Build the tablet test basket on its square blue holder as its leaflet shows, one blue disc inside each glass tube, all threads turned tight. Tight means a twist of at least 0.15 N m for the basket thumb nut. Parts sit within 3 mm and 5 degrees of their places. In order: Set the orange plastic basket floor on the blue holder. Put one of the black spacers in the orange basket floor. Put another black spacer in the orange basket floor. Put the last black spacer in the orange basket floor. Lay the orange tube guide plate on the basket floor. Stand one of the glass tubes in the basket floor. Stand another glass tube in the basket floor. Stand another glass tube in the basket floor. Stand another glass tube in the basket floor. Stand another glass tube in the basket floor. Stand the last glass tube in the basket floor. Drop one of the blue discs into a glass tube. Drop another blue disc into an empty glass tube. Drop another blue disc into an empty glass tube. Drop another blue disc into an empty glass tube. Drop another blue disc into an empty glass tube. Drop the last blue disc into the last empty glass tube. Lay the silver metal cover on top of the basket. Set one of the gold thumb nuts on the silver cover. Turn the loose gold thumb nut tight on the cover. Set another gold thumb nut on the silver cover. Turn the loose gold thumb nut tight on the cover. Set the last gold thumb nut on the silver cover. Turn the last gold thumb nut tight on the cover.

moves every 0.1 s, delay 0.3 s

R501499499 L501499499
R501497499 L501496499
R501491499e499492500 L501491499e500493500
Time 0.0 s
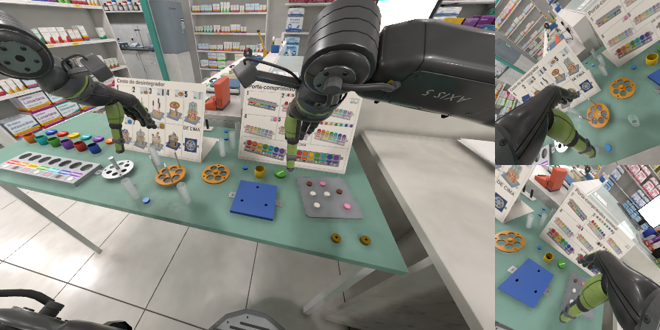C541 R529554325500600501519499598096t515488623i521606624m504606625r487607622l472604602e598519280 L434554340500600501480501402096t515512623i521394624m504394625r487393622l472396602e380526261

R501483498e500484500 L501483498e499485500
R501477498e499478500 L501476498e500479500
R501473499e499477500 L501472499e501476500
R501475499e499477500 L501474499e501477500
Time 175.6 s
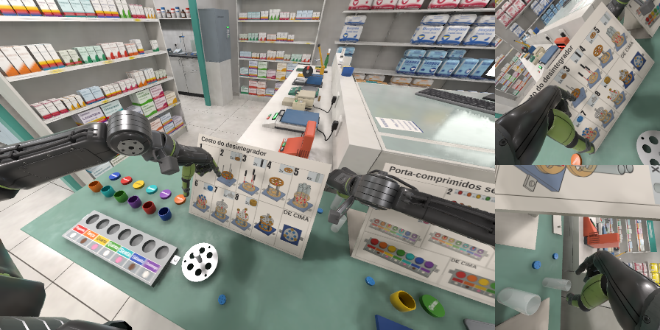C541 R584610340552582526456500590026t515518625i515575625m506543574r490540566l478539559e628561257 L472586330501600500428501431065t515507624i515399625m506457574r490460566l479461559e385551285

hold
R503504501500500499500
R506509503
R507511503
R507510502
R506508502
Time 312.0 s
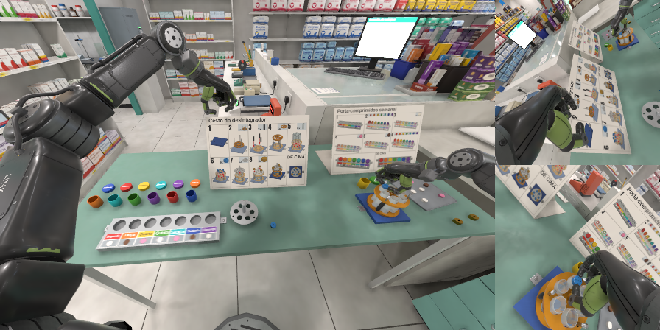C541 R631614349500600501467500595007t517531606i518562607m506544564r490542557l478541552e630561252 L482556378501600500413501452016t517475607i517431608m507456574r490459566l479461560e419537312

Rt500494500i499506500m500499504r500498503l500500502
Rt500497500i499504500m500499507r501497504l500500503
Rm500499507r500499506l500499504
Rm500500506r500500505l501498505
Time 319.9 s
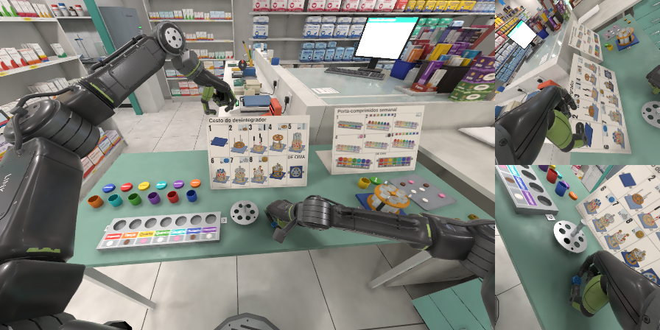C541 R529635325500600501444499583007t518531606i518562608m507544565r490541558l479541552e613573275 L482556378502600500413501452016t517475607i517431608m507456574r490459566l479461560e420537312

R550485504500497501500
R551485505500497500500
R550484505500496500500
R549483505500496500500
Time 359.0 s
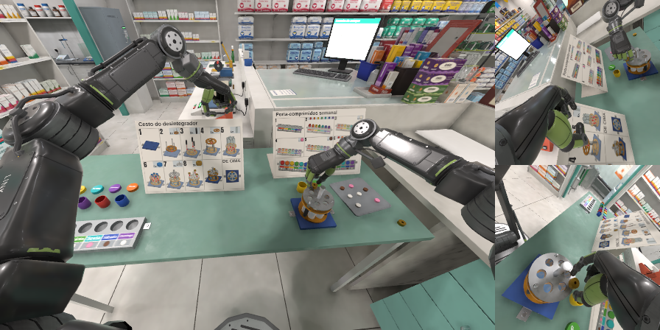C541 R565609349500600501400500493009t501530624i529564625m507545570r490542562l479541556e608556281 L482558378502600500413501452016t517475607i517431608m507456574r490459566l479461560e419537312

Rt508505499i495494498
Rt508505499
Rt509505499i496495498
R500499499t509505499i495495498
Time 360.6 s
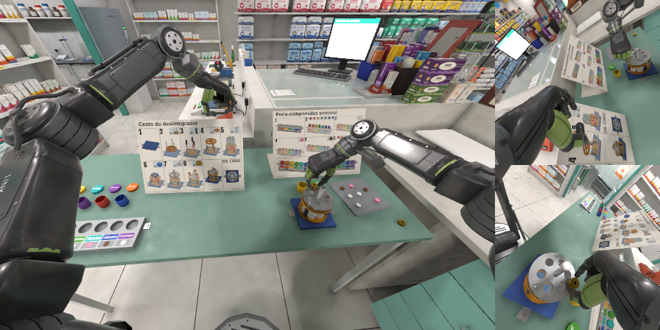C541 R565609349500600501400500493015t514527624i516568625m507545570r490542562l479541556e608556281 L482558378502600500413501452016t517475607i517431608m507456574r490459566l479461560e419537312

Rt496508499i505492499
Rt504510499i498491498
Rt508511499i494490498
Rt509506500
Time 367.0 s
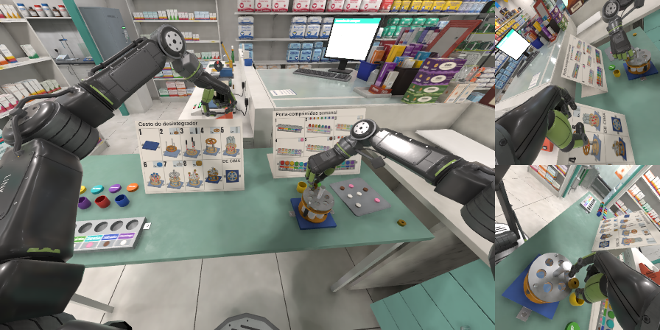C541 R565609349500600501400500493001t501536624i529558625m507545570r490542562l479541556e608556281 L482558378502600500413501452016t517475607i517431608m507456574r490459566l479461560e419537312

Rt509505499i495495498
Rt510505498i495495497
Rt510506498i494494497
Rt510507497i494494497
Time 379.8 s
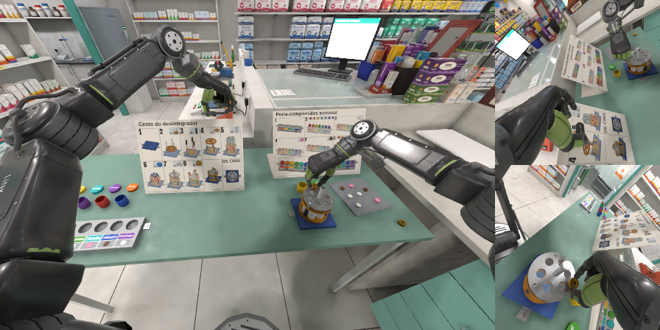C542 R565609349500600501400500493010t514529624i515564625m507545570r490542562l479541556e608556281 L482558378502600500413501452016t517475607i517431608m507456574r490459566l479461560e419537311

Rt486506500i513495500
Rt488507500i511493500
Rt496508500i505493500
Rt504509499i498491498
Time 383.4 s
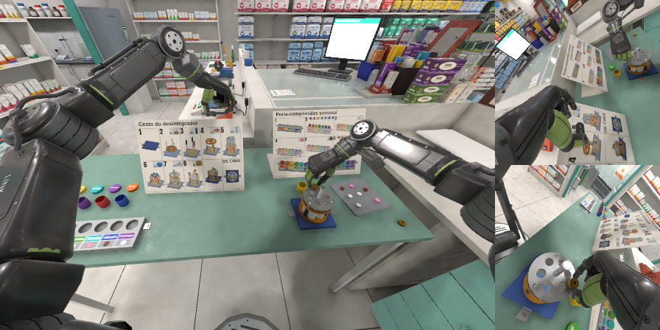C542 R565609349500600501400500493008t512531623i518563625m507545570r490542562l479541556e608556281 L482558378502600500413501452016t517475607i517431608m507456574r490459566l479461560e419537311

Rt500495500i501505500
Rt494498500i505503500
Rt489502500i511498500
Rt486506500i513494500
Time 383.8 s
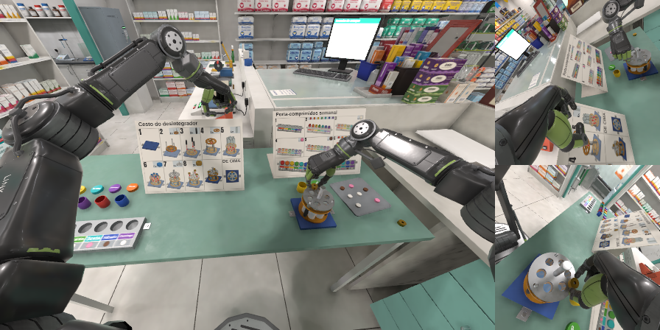C542 R565609349500600501400500493013t515528624i515566625m507545570r490542562l479541556e608556281 L482558378502600500413501452016t517475607i517431608m507456574r490459566l479461560e419537311

Rt490508500i510493500
Rt497509500i503492500
Rt505510499i497491498
Rt508510499i494490498
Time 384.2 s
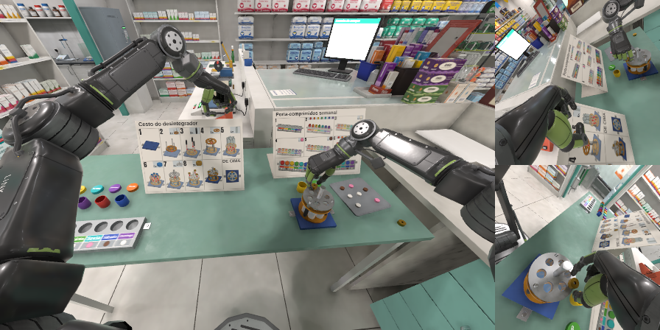C541 R565609349500600501400500493010t502529624i528564625m507545570r490542562l479541556e608556281 L482558378502600500413501452016t517475607i517431608m507456574r490459566l479461560e419537312

Rt508506499
Rt508505499i496494498
Rt509505499i496495498
Rt510505498i495495497
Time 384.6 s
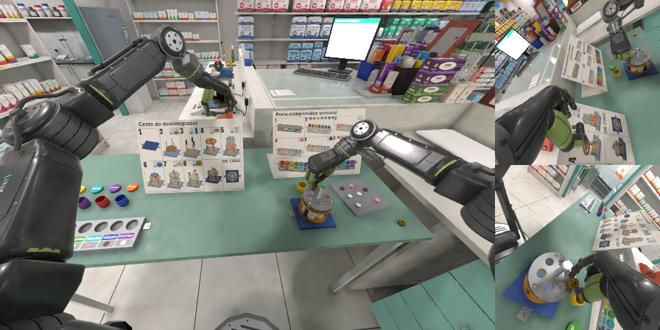C541 R565609349500600501400500493000t502536624i528558625m507545570r490542562l479541556e608556281 L482558378502600500413501452016t517475607i517431608m507456574r490459566l479461560e419537312

Rt510505498i494495497
Rt511506498i494494497
Rt511507498i494493497
Rt510508497i495492497
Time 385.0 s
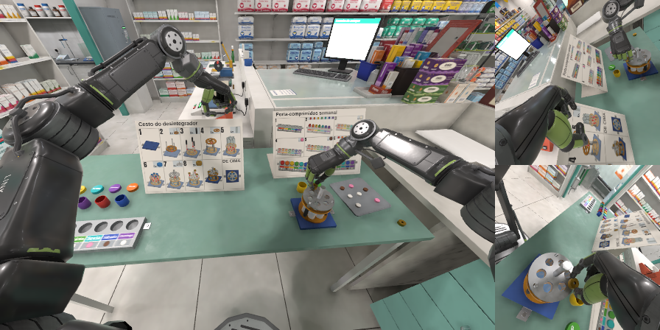C541 R565609349500600501400500493004t505534623i525560625m507545570r490542562l479541556e608556281 L482558378502600500413501452016t517475607i517431608m507456574r490459566l479461560e419537312

Rt508510497
Rt503499500i498502500
Rt501496500i499505500
Rt501495500i500505500
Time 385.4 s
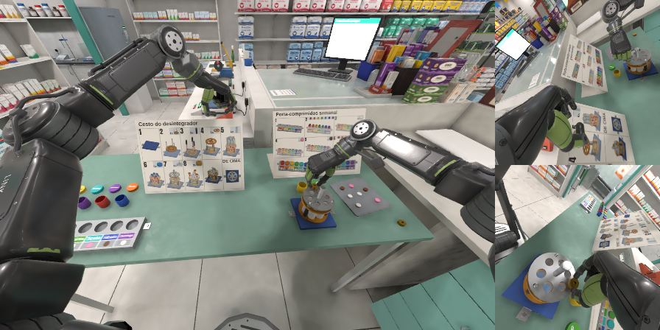C542 R565609349500600501400500493009t513530624i516563625m507545570r490542562l479541556e608556281 L482558378502600500413501452016t517475607i517431608m507456574r490459566l479461560e419537311

Rt497497500i504503500
Rt490501500i509500500
Rt486505500i513496500
Rt487507500i512493500
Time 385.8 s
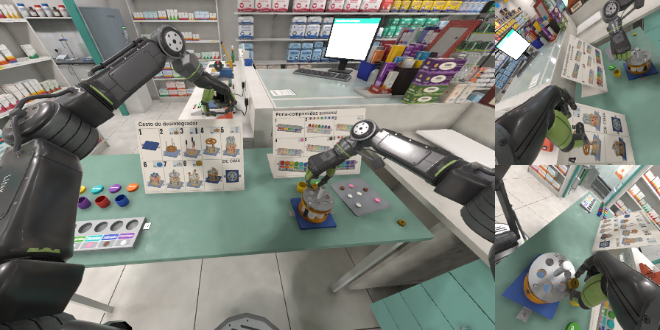C541 R565609349500600501400500493015t515526624i515567625m507545570r490542562l479541556e608556281 L482558378502600500413501452016t517475607i517431608m507456574r490459566l479461560e419537312

Rt495508500i506493500
Rt502509499i499491499
Rt507511499i494490498
Rt509507499
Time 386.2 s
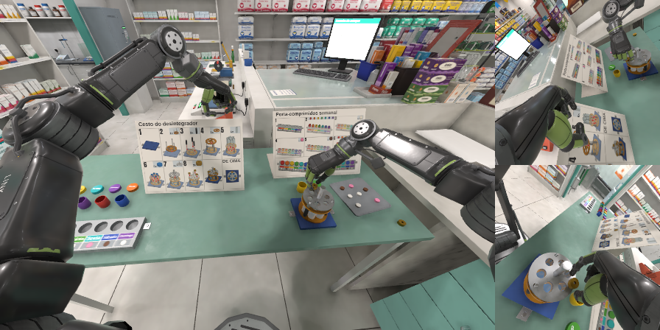C541 R565609349500600501400500493008t500531624i530563625m507545570r490542562l479541556e608556281 L482558378502600500413501452016t517475607i517431608m507456574r490459566l479461560e419537312

Ri496494498
Rt509505499i496495498
Rt509505499i495495498
Rt510505498i495495497
Rt511506498i495494497
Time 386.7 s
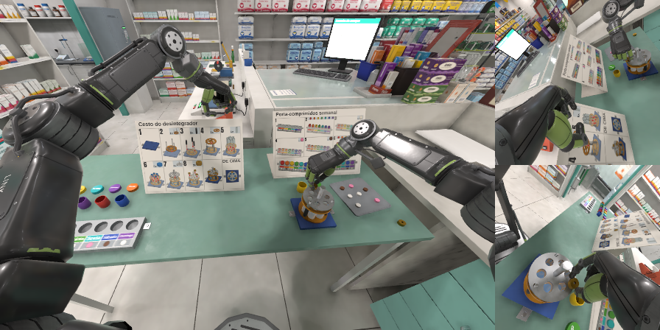C541 R565609349500600501400500493001t503536624i527558625m507545570r490542562l479541556e608556281 L482558378502600500413501452016t517475607i517431608m507456574r490459566l479461560e419537312

Rt511507498i494494497
Rt510508497
Rt509509497i496492497
Rt504499500i497501500
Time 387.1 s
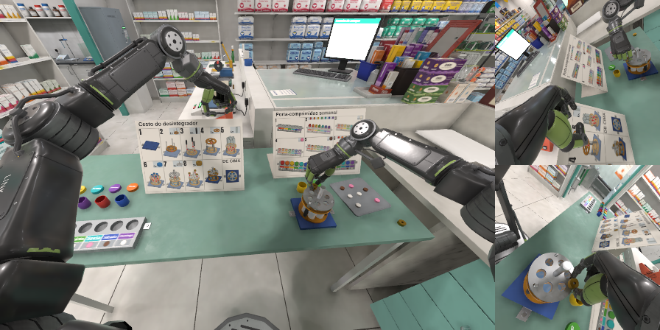C541 R565609349500600501400500493006t507533624i523561625m507545570r490542562l479541556e608556281 L482558378502600500413501452016t517475607i517431608m507456574r490459566l479461560e419537312

Rt503497500i498503500
Rt501495500i499505500
Rt499497500i501504500
Rt493499500i507502500
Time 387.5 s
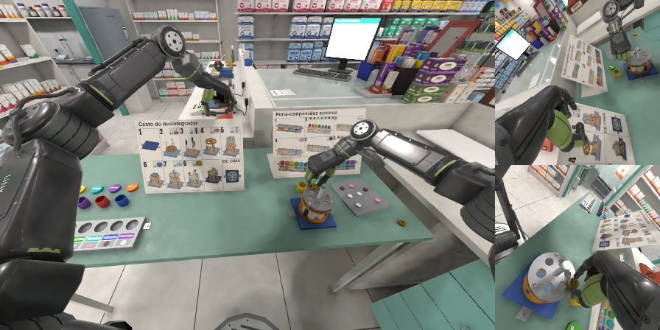C542 R565609349500600501400500493009t514530624i516563625m507545570r490542562l479541556e608556281 L482558378502600500413501452016t517475607i517431608m507456574r490459566l479461560e419537311

Rt488503500i512497500
Rt486507500i513494500
Rt491508500i508493500
Rt499509499i501492499
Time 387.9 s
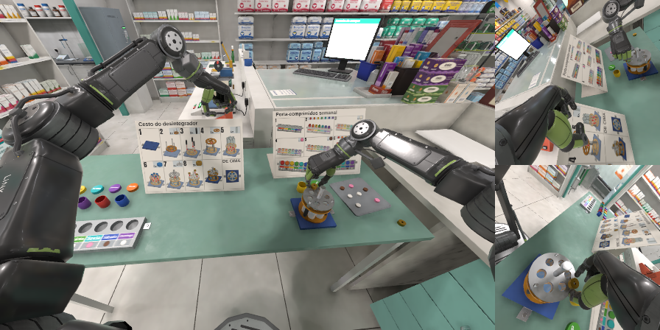C541 R565609349500600501400500493015t512526624i518568625m507545570r490542562l479541556e608556281 L482558378502600500413501452016t517475607i517431608m507456574r490459566l479461560e419537312

Rt506510499i496490498
Rt508510498i494490497
Rt509505499i496494498
Ri496494498
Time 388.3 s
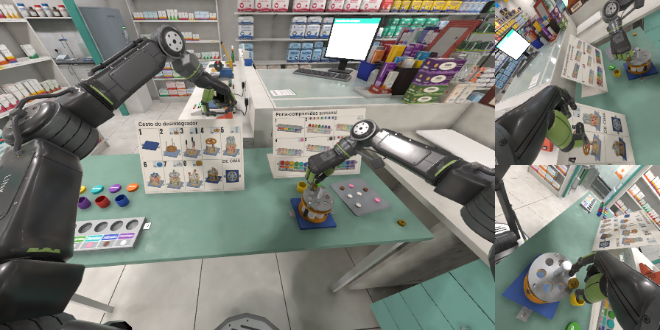C541 R565609349500600501400500493004t500534624i530560625m507545570r490542562l479541556e608556281 L482558378502600500413501452016t517475607i517431608m507456574r490459566l479461560e419537312

Rt509505499i496495498
Rt509505499i495495498
Rt510506498i494495497
Rt511506498i494494497
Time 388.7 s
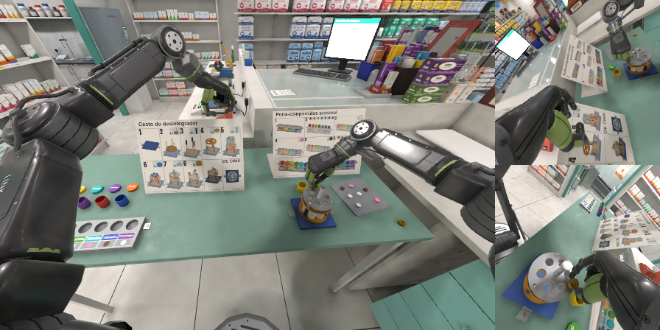C541 R565609349500600501400500493001t503536623i527558625m507545570r490542562l479541556e608556281 L482558378502600500413501452016t517475607i517431608m507456574r490459566l479461560e419537312

Rt512507497i495493497
Ri496492497
Rt508509497
Rt503499500i498502500
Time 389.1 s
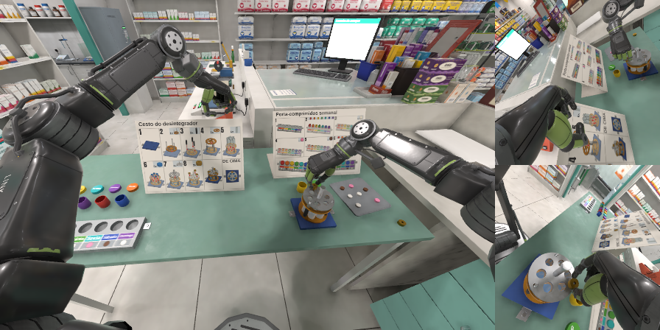C541 R565609349500600501400500493006t507532623i521562625m507545570r490542562l479541556e608556281 L482558378502600500413501452016t517475607i517431608m507456574r490459566l479461560e419537312

Rt501496500i499505500
Rt500495500i500505500
Rt496497500i505503500
Rt490501500i510499500
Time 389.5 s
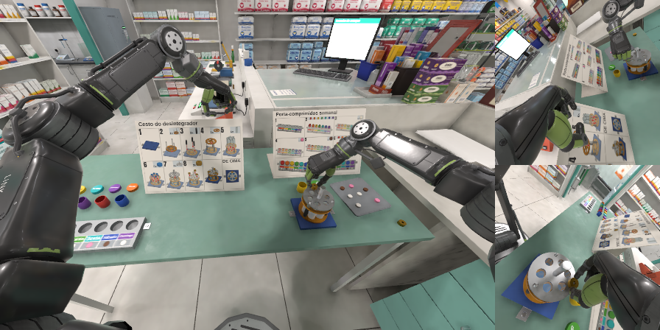C542 R565609349500600501400500493009t514530623i516563625m507545570r490542562l479541556e608556281 L482558378502600500413501452016t517475607i517431608m507456574r490459566l479461560e419537311

Rt486506500i513495500
Rt488507500i511493500
Rt495508500i504493500
Rt504509500i498491499
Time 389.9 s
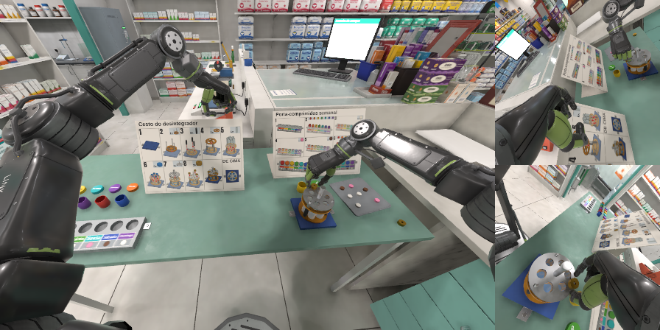C541 R565609349500600501400500493015t510526623i521568625m507545570r490542562l479541556e608556281 L482558378502600500413501452016t517475607i517431608m507456574r490459566l479461560e419537312

Rt508511499i494490498
Rt509506500
Rt508505499i496494498
Rt509505499i496495498
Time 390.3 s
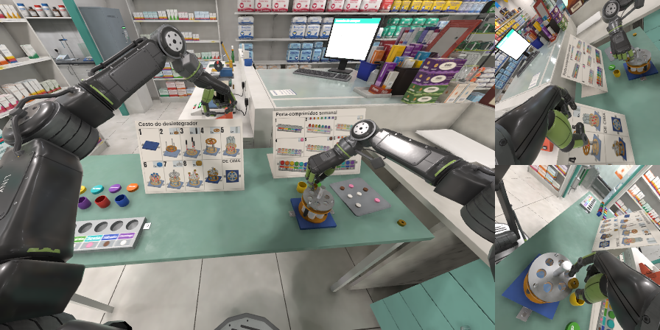C541 R565609349500600501400500493002t500535624i529559625m507545570r490542562l479541556e608556281 L482558378502600500413501452016t517475607i517431608m507456574r490459566l479461560e419537312

Rt509505498i495495497
Rt510505498i494495497
Rt511506498i494494497
Rt511507498i495493498
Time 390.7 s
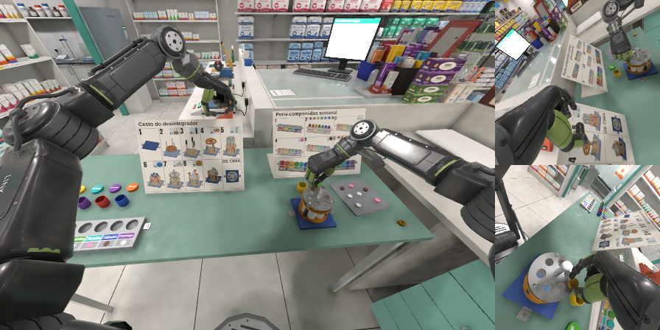C541 R565609349500600501400500493002t503535624i526558625m507545570r490542562l479541556e608556281 L482558378502600500413501452016t517475607i517431608m507456574r490459566l479461560e419537312

Rt510508497i495492497
Rt509509497
Rt504499500i497501500
Rt502497500i499504500
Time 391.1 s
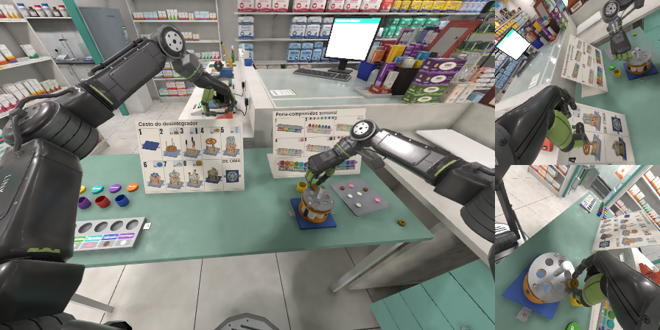C541 R565609349500600501400500493007t509531624i520562625m507545570r490542562l479541556e608556281 L482558378502600500413501452016t517475607i517431608m507456574r490459566l479461560e419537311

R500499498t501495500i500505500
Rt498497500i503504500
Rt491500500i508501500
Rt486504500i512496500
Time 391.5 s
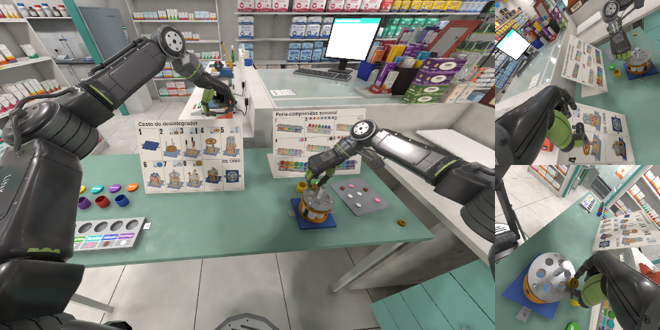C542 R565609349500600501400500493011t515529624i515565625m507545570r490542562l479541556e608556281 L482558378502600500413501452016t517475607i517431608m507456574r490459566l479461560e419537311

Rt486507500i512493500
Rt493508500i507493500
Rt501509500i500492499
Rt507510499i495490498
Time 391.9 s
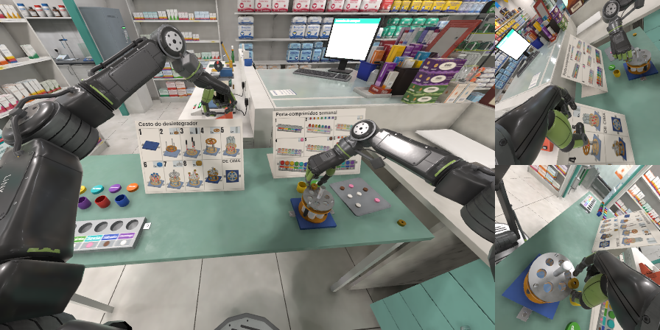C541 R565610349500600501400500493014t507527624i523567625m507545570r490542562l479541556e608556281 L482558378502600500413501452016t517475607i517431608m507456574r490459566l479461560e419537312

Rt508509498i494490497
Rt508505499i496494498
Rt509505499
Ri496495497
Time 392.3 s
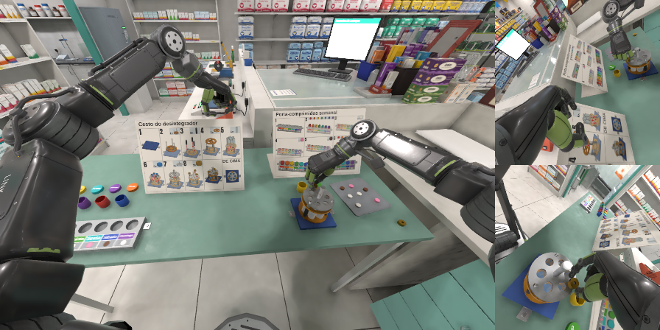C541 R565610349500600501400500493000t501536624i528558625m507545570r490542562l479541556e608556281 L482558378502600500413501452016t517475607i517431608m507456574r490459566l479461560e419537312

Rt510505498i495495497
Rt511506498i494495497
Rt512506498i494494498
Rt511507498i495493498
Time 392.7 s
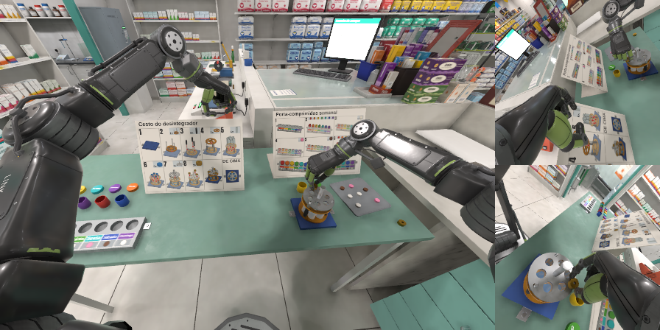C541 R565610349500600501400500493002t503535624i526559625m507545570r490542562l479541556e608556281 L482558378502600500413501452016t517475607i517431608m507456574r490459566l479461560e419537311

Rt509509497i496492497
hold
Rt503498500i498503500
Rt501495500i499506500
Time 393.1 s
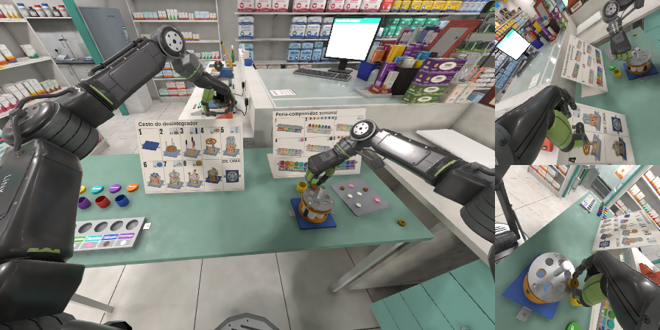C542 R565610349500600501400500493008t511531624i519563625m507545570r490542562l479541556e608556281 L482558378502600500413501452016t517475607i517431608m507456574r490459566l479461560e419537311

Rt500495500i501505500
Rt495498500i506502500
Rt489502500i511498500
Rt486506500i513494500
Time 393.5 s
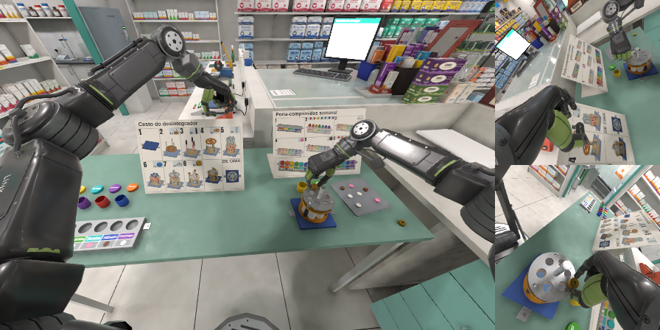C542 R565610349500600501400500493012t514528624i515565625m507545570r490542562l479541556e608556281 L482558378502600500413501452016t517475607i517431608m507456574r490459566l479461560e419537311

Rt489508500i509493500
Rt497509499i503492499
Rt505510499i497491498
Rt508510499i494490498
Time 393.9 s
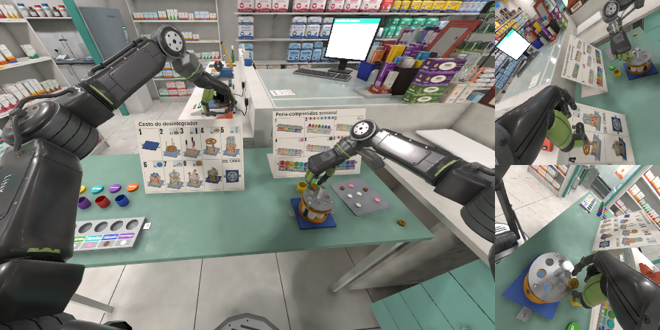C541 R565609349500600501400500493012t504528624i526566625m507545570r490542562l479541556e608556281 L482558378502600500413501452016t517475607i517431608m507456574r490459566l479461560e419537312

Rt509506500i495494499
hold
Rt509505499i496495498
Rt510505498i496495497
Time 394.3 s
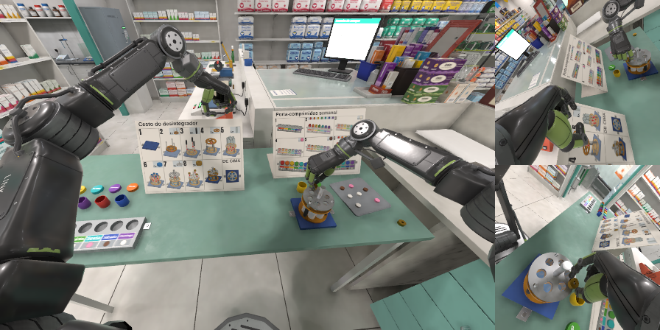C541 R565610349500600501400500493000t502536624i528557624m507545570r490542562l479541556e608556281 L482558378502600500413501452016t517475607i517431608m507456574r490459566l479461560e419537312

Rt511505498i495495497
Rt511506498i494494497
Rt511507497i494493497
Rt510508497i495493497
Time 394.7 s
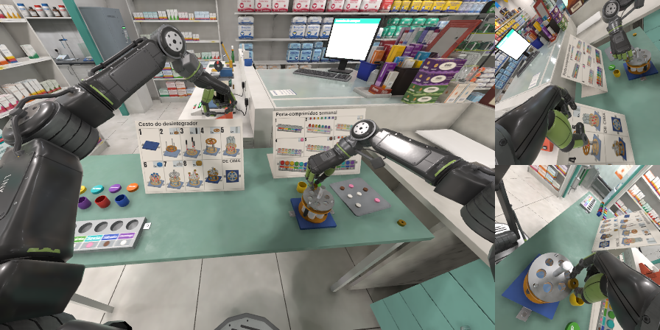C541 R565609349500600501400500493003t504535624i525559625m507545570r490542562l479541556e608556282 L482558378502600500413501452016t517475607i517431608m507456574r490459566l479461560e419537312

hold
Rt504499500i498502500
Rt502496500i499505500
Rt501495500i499505500
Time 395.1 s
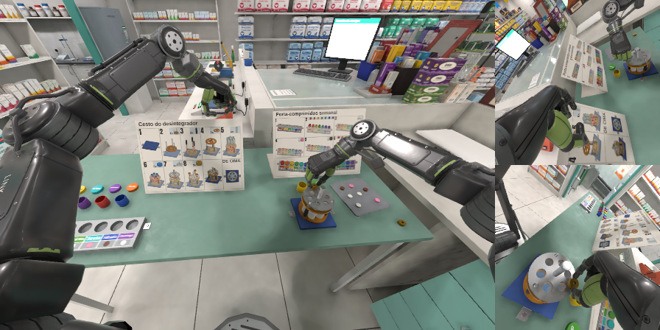C541 R565610349500600501400500493008t511531624i518563625m507545570r490542562l479541556e608556281 L482558378502600500413501452016t517475607i517431608m507456574r490459566l479461560e419537311

Rt497497500i503503500
Rt491500500i509500500
Rt486505500i513496500
Rt487507500i512493500
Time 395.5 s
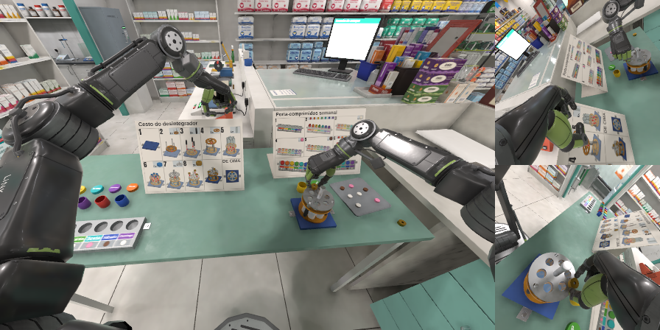C541 R565610349500600501400500493014t515527624i516567625m507545570r490542562l479541556e608556281 L482558378502600500413501452016t517475607i517431608m507456574r490459566l479461560e419537311

Rt494508500i506492500
Rt502509500i499491499
Rt507511499i494490498
Rt509507499
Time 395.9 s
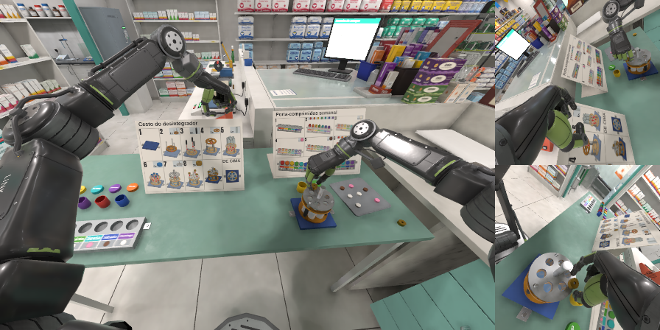C541 R565610349500600501400500493010t501530624i529564625m507545570r490542562l479541556e608556281 L482558378502600500413501452016t517475607i517431608m507456574r490459566l479461560e419537312

hold
Rt509505499i496495498
Rt509505499i495495498
Rt510505498i494495497
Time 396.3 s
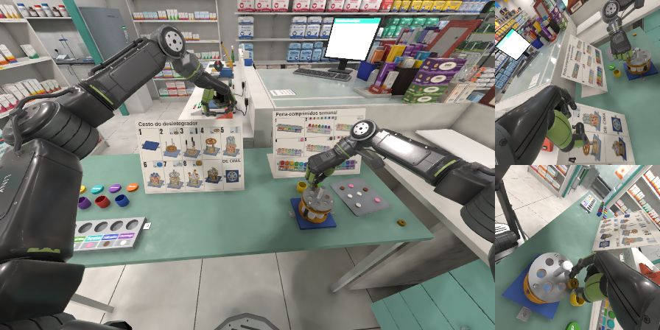C541 R565610349500600501400500493000t502536624i527558625m507545570r490542562l479541556e608556281 L482558378502600500413501452016t517475607i517431608m507456574r490459566l479461560e419537312

Rt510506498i494495497
Rt511507498i494494497
Rt511508497i495493497
Rt509509497
